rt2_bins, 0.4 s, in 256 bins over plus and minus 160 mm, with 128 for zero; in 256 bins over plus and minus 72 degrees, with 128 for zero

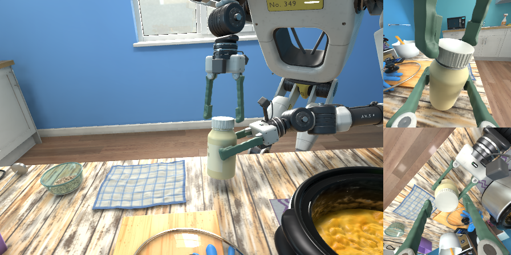R 656 52 965, 22 13 -97, -20 98 9, 84. L 681 59 871, 83 -52 -20, -56 -80 -23, 83. Camera 1137 413 1234, -62 -64 -45, -69 72 -5

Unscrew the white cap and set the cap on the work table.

0 130 129 119 128 128 128 82 128 128 128 128 128 128 104
